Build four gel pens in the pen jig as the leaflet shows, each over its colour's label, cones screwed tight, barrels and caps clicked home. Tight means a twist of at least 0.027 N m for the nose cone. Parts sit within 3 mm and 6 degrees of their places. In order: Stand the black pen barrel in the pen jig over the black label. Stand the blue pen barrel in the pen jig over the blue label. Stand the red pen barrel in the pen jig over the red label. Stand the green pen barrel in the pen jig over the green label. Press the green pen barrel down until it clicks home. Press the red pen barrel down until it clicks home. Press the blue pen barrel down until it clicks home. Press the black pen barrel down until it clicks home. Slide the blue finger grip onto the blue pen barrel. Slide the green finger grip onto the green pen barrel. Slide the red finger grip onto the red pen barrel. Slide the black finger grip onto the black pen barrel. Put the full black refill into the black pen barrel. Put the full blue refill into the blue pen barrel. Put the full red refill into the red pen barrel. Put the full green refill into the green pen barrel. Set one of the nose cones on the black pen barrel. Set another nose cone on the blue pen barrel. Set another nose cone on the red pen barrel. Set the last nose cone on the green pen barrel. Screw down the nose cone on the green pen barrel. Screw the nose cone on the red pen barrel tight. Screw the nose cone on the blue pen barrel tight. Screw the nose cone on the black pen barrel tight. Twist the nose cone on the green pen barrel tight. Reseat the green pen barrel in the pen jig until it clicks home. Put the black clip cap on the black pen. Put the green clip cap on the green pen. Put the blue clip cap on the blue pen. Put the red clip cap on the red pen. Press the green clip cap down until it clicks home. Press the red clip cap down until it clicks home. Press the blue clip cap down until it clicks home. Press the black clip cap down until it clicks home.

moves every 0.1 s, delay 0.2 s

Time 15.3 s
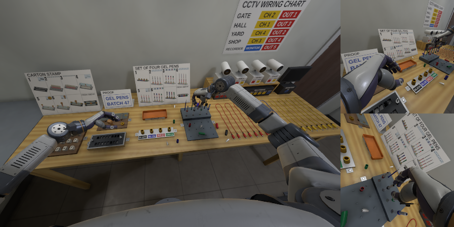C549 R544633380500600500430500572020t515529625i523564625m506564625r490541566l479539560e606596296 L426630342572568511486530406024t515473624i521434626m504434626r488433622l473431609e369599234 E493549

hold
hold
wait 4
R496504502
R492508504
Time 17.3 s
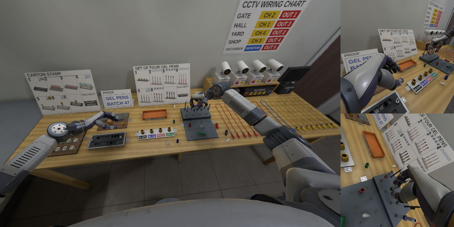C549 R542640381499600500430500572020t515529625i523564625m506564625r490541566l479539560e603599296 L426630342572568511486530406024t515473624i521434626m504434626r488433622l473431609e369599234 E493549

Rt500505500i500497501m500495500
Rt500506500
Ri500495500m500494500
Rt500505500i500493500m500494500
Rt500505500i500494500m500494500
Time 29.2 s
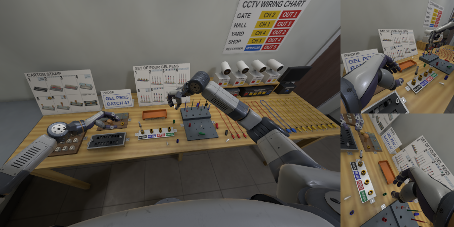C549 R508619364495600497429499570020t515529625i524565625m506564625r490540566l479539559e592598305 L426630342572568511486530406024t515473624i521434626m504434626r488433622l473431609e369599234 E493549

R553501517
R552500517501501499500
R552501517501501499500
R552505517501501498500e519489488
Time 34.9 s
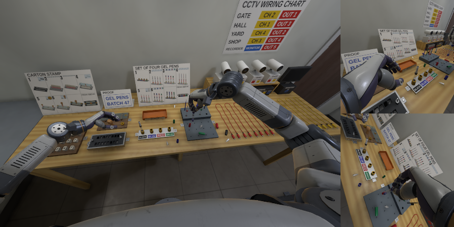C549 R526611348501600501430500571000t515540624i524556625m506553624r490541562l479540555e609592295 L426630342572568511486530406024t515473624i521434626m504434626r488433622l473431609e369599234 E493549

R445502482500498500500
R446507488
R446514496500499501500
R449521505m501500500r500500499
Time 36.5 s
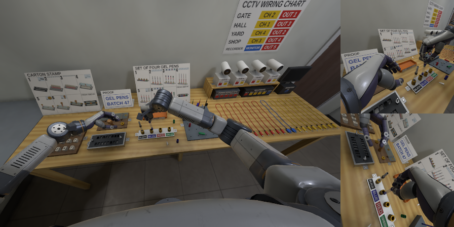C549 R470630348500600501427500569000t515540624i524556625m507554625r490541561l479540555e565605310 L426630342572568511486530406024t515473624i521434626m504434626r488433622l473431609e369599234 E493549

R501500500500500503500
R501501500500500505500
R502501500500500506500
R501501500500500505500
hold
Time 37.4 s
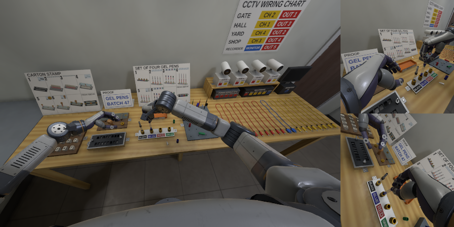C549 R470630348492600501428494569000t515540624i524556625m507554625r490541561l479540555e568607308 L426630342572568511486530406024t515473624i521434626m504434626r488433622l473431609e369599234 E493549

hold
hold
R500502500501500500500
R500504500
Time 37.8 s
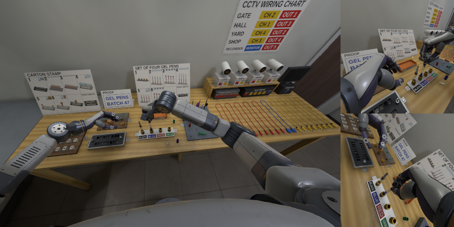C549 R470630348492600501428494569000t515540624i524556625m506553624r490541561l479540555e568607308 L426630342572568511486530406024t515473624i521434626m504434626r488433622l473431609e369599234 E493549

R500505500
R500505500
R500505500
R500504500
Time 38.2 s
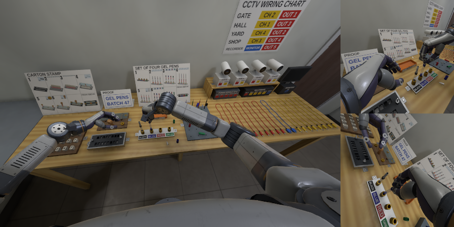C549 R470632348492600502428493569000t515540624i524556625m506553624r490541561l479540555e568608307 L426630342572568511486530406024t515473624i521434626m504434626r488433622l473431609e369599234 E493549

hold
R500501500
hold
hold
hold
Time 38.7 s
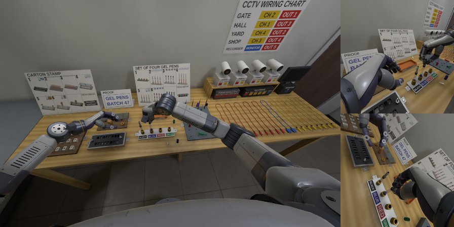C549 R470633348492600502428493569000t515540624i524556625m506553624r490541561l479540555e568609307 L426630342572568511486530406024t515473624i521434626m504434626r488433622l473431609e369599234 E493549

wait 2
R500507500
R500513500
R500514500
R500510500
R500505500
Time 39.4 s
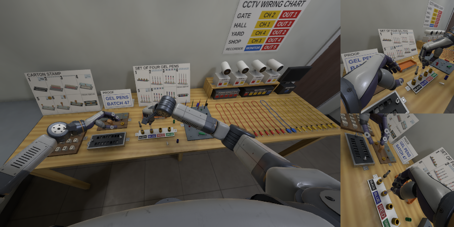C549 R470637348492600501428493569000t515540624i524556625m506553624r490541561l479540555e569610306 L426630342572568511486530406024t515473624i521434626m504434626r488433622l473431609e369599234 E493549

Rt500503499i499497499m500499500
hold
hold
Rt500502500i500499500
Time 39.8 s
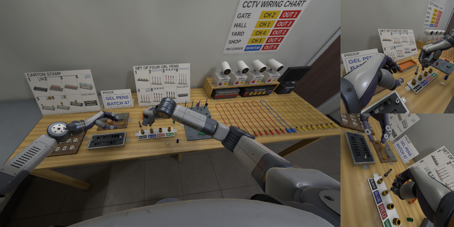C549 R470639348492600502428493569000t515540624i524556625m506553625r490541561l479540555e569611305 L426630342572568511486530406024t515473624i521434626m504434626r488433622l473431609e369599234 E493549

Rt500501500i501500500m500500499
Rt500498500i500502500m500502500
Rt500496500i500504500m500505500
Rt500490500i500509500m500510501r500500501l500500501
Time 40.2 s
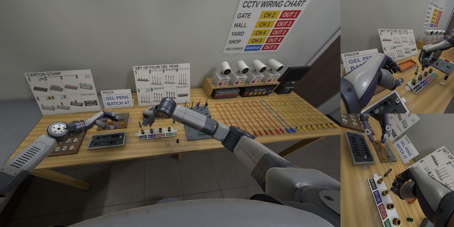C549 R470639348492600502428493569001t515539624i525557625m506554624r490541561l479540555e569611305 L426630342572568511486530406024t515473624i521434626m504434626r488433622l473431609e369599234 E493549

Ri500509500m500511501r500500502l500499502
Ri499505500l500499503
Ri499500500m501502500r500500502
Rm501499500r500500502
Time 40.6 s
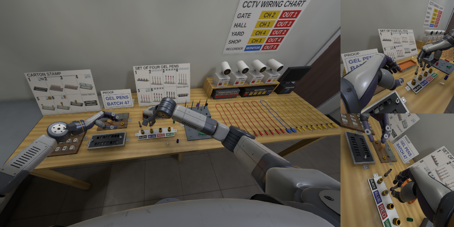C549 R470638349492600502428493569021t515530624i524566625m506565625r490541563l478539557e569611305 L426630342572568511486530406024t515473624i521434626m504434626r488433622l473431609e369599234 E493549

Rr500500502l501500501
Ri500499500m500499500r500500502l501500501
hold
hold
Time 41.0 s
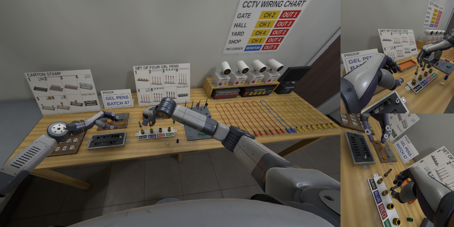C549 R470638349492600502428493569020t515530624i524565625m507565625r490541565l479539559e569611305 L426630342572568511486530406024t515473624i521434626m504434626r488433622l473431609e369599234 E493549

hold
hold
R500485500e501491506
R500469500
R501456501
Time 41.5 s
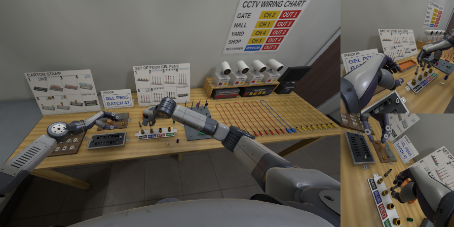C549 R470638348492600501428493569020t515530624i524564625m506564625r490541566l479539559e569611305 L426630342572568511486530406024t515473624i521434626m504434626r488433622l473431609e369599234 E493549

R506457503
R521467511500500499500
R537484519499501498500
R546496524499501498500
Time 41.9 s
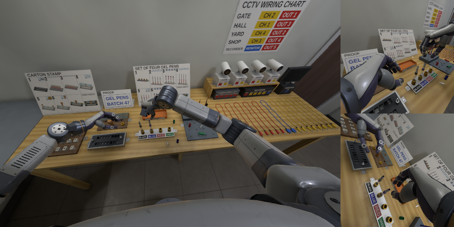C549 R472622349492600502428493569020t515530624i524564625m506564625r490541566l479539559e569604310 L426630342572568511486530406024t515473624i521434626m504434626r488433622l473431609e369599234 E493549

R547499525499501498500
R548500525500501498500
R547500525500501498500
R547500525499501498500
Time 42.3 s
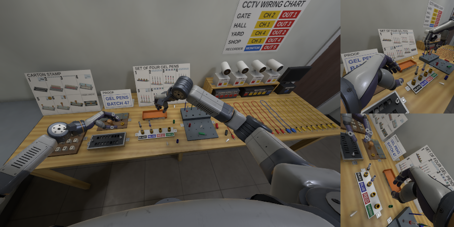C549 R490620359495600501428496570020t515530624i524564625m506564625r490541566l479539559e580600309 L426630342572568511486530406024t515473624i521434626m504434626r488433622l473431609e369599234 E493549

R547500525499501498500
R548501525500501498500
R547505524500501498500
R542513522500501498500
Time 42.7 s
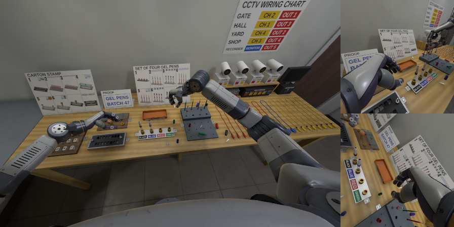C549 R510620369498600500429498571020t515530624i524564625m506564625r490541566l479539559e591597306 L426630342572568511486530406024t515473624i521434626m504434626r488433622l473431609e369599234 E493549

R537520520
R527521515
R518515510
R508508504
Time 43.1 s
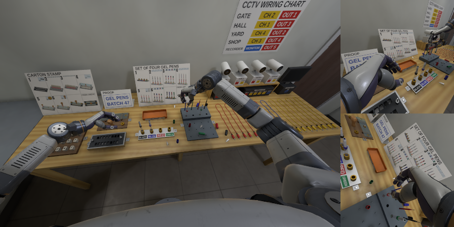C549 R528626378500600500430500571020t515530624i524564625m506564625r490541566l479539559e599596302 L426630342572568511486530406024t515473624i521434626m504434626r488433622l473431609e369599234 E493549

Re503497500
hold
hold
hold
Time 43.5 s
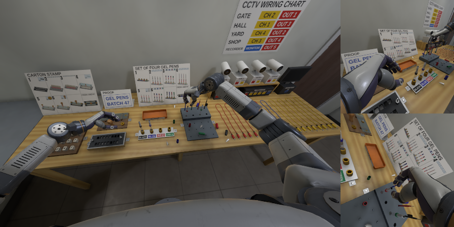C549 R530628379500600501430500571020t515530624i524564625m506564625r490541566l479539559e600596302 L426630342572568511486530406024t515473624i521434626m504434626r488433622l473431609e369599234 E493549

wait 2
R499510499
R499519499500500499500
R499524499
R500521500
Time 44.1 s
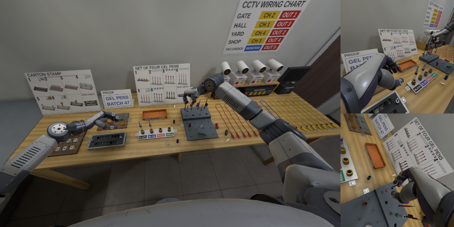C549 R529632379500600500430500571020t515530624i524564625m506564625r490541566l479539559e600597301 L426630342572568511486530406024t515473624i521434626m504434626r488433622l473431609e369599235 E493549

R500517500
R500512500
R499506500
hold
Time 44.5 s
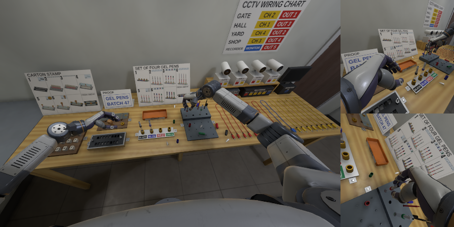C549 R530639379501600500430500571020t515530624i524564625m506564625r490541566l479539559e599599300 L426630342572568511486530406024t515473624i521434626m504434626r488433622l473431609e369599234 E493549

R500500500
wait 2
Rt500504500i500495500m500495500
hold
Rt500504500i500495500m500495500
Rt500504500i500495500m500495500
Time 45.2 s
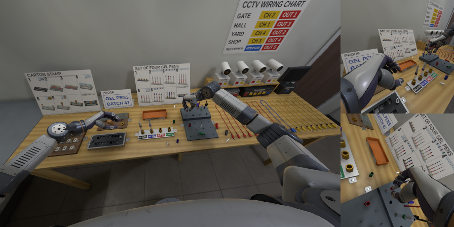C549 R529640379501600501430500571018t515530624i524563626m506563625r490541566l479539559e599599300 L426630342572568511486530406024t515473624i521434626m504434626r488433622l473431609e369599234 E493549

Rt500504500i500495500m500495500
Rt500504500i500494500m500495500
Rt500504500i500494500m500495500
Rt500501499i500498499m500499499
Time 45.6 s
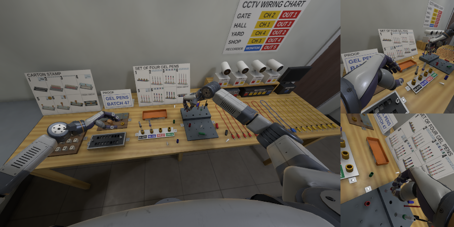C549 R529640379501600501430500571004t515536624i524555626m507555625r490541566l479539559e599599300 L426630342572568511486530406024t515473624i521434626m504434626r488433622l473431609e369599234 E493549

Rt500504498i499499498m500499498r500500498l500500499
Rt500505498i499500499r500500497l500500498
Rt500506499i500498500m500497500r500500497l500500497
Rr500500497
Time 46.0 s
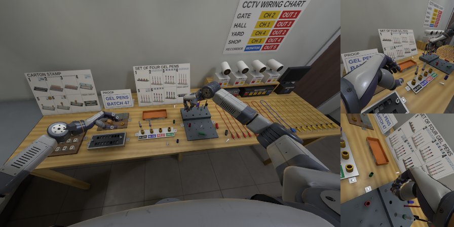C549 R529640379501600501430500571002t515537624i524553625m507554625r490541565l479539559e599599300 L426630342572568511486530406024t515473624i521434626m504434626r488433622l473431609e369599234 E493549

Ri499496499m499496499l500501498
hold
hold
R500485500
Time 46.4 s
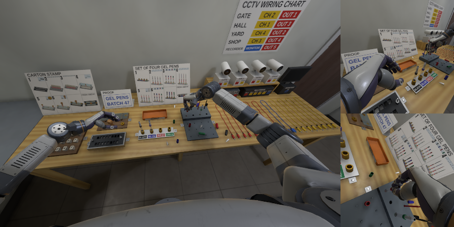C549 R529640379501600501430500571000t515538624i524553626m507554626r490541561l479540556e599599300 L426630342572568511486530406024t515473624i521434626m504434626r488433622l473431609e369599234 E493549

R499469500
R498457499
R494458495
R480469487
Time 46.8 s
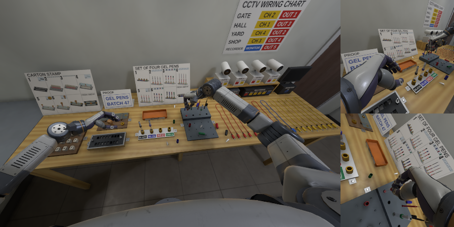C549 R529632379501600501430500571000t515538624i524552626m506553626r490541561l478540555e599596301 L426630342572568511486530406024t515473624i521434626m504434626r488433622l473431609e369599234 E493549

R466486479
R457497473499499500500
R456500472499498500500
R456500472
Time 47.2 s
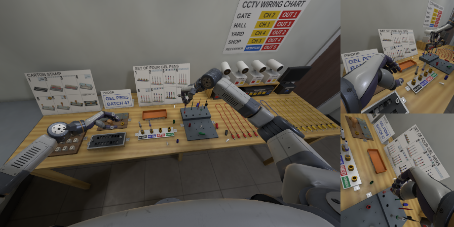C549 R520621373501600501430500571000t515538624i523552625m506553625r490541561l478540555e596595304 L426630342572568511486530406024t515473624i521434626m504434626r488433622l473431609e369599234 E493549

R456500472500498500500
R456501472
R457504473500498500500e475506508
R462513476
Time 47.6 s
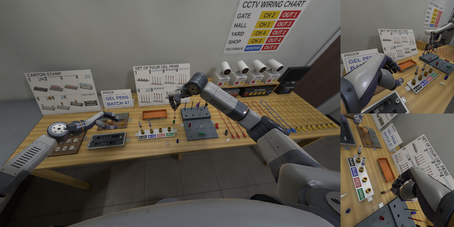C549 R502621361501600500428500569000t515538624i523552625m506553625r490541561l478540555e587599307 L426630342572568511486530406024t515473624i521434626m504434626r488433622l473431609e369599234 E493549

R468520480
R477521485
R486515491500500501500
R493509496
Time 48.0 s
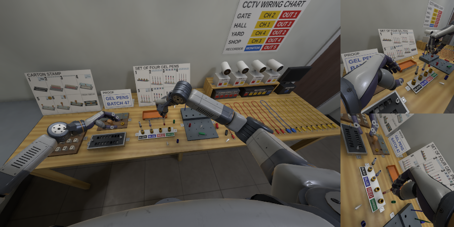C549 R488626353501600500427501569000t515538624i523552625m506553625r490541561l478540555e580602308 L426630342572568511486530406024t515473624i521434626m504434626r488433622l473431609e369599234 E493549

hold
hold
hold
hold
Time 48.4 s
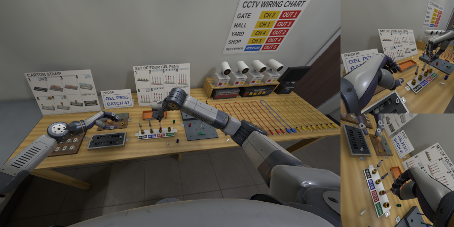C549 R484630350500600500427500569000t515538624i523552625m506553625r490541561l478540555e577604308 L426630342572568511486530406024t515473624i521434626m504434626r488433622l473431609e369599234 E493549

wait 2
R501502499501500501500
R501504499503500503500
R500505499
R500505499
R500505500
R500504500
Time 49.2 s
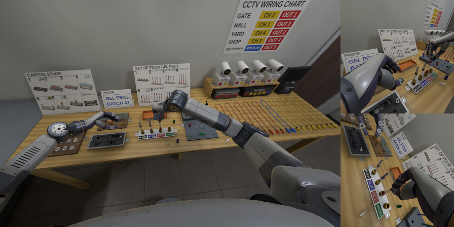C549 R484631350498600503427496568000t515538624i523552625m506553625r490541561l478540555e579606306 L426630342572568511486530406024t515473624i521434626m504434626r488433622l473431609e369599234 E493549

R500502500
R500501500
hold
hold
